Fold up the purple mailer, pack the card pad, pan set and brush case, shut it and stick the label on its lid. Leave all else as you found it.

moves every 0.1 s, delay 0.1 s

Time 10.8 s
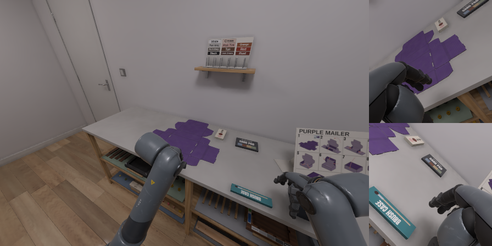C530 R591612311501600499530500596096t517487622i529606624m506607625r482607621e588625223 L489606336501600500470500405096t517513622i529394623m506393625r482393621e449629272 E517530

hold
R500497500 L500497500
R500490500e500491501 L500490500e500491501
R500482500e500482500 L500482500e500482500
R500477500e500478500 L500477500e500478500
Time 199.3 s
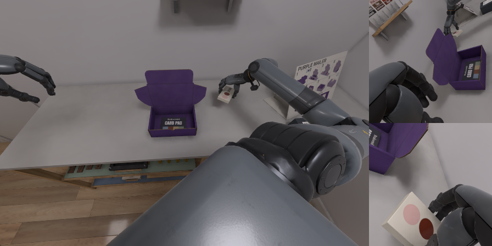C555 R561622387503599511413497549061t520510626i527588626m506587626r483598621e608572287 L396562317510599509427514433026t517475623i525432624m506432625r485431621e385568228 E461555

R482500506500497501500 L502500502 B500500481
R480499506500497500500 L502500501500501500500 B500500480
R478499505500496500500e496495514 L501500501 B500500479
R477499505500496500500 L501500501 B500500479
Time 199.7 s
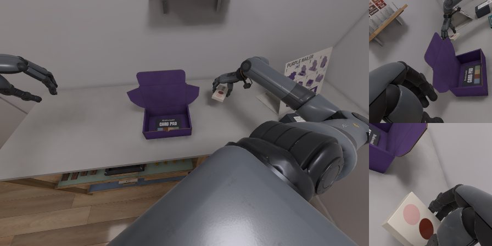C555 R553622389502599510411497546061t520510626i527588626m506587626r483598621e606572292 L397562318510599509426514434026t517475623i525432624m506432625r485431621e385568227 E461555

R476499506501496500500 L501500501 B500500478
R475500506501496500500 L501500501 B500500478
R475500505500496500500 L501499501 B500500477
R474499505500495501500 L501499501 B500500476
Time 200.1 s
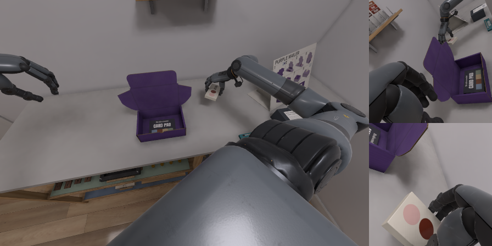C555 R543622392501599511408497540061t520510626i527588626m506587626r483598621e603570299 L397562319510599509426514434026t517475623i525432624m506432625r485431621e386568228 E461555

R473499504500495501500 L501500501 B500500476
R472499504500496500500 L501500501500501500500 B500500476
R472499504500496500500 B500500476
R471500503500495500500 B500500475
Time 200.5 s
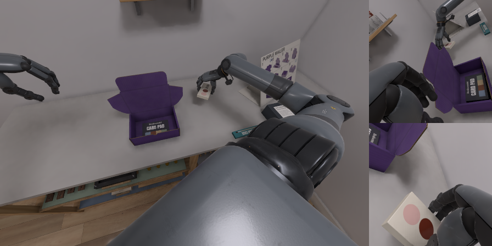C555 R531622394501599511406497534061t520510626i527588626m506587626r483598621e599570306 L397562319510599509426514435026t517475623i525432624m506432625r485431621e386567228 E461555

R471500502500495500500 L500500500 B500500475
R471499502500495501500 B500500475
R471499502501495501500 B500500475
R470499501501495500500 B500500475
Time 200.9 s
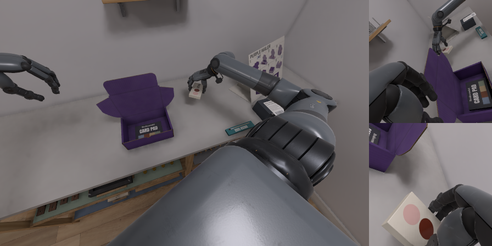C555 R518622395499599511404497526061t520510626i527588626m506587626r483598621e593571314 L398562319510599509425513435026t517475623i525432624m506432625r485431621e386567228 E461555

R470499500500495500500 B500500476
R470499500500495500500 B500500476
R471500500500495500500 L499500499 B500500476
R471500499500495501500 B500500476
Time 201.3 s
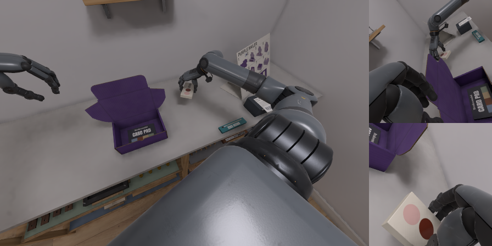C555 R503622395499599511402497518061t520510626i527588626m506587626r483598621e585574321 L397562319510599509425513435026t517475623i525432624m506432625r485431621e386567229 E461555

R472499498500495501500e484504512 B500500477
R472499497500496500500e484503512 L500499498 B500500478
R472499497501496500500e483505511 L499499498500499500500 B500500479
R472499497501495501500e483505510 L498500498 B500500480
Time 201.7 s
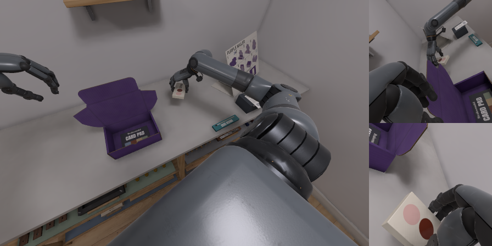C555 R491622394498599511401497511061t520510626i527588626m506587626r483598621e578576326 L397562319510599509426513434026t517475623i525432624m506432625r485431621e386567229 E461555

R474499497500495501500 B500500480
R476499497500496500500 L499500499 B500500480
R477500496500497500500 B500500481
R478499496500497500500 L499500498 B500500483
